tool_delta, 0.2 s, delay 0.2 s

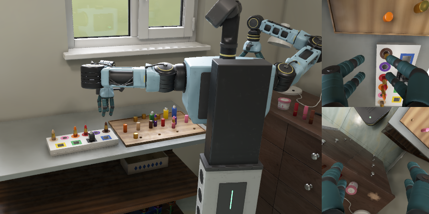R 459 430 1686, 0 100 0, -88 0 48, 112, tips 19 -66 131, 19 66 131, -19 66 131, -19 -66 131. L -253 648 1579, -6 100 -3, 43 0 -91, 38, tips 19 27 131, 19 -27 131, -19 -28 131, -19 28 131. Base. Camera 1552, 1 36 93, 100 -3 0

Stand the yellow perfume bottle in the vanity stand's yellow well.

R500500500500500500500r500500500 L615478492501495515501t500500500i500500500m500500500r500500500 B500500500
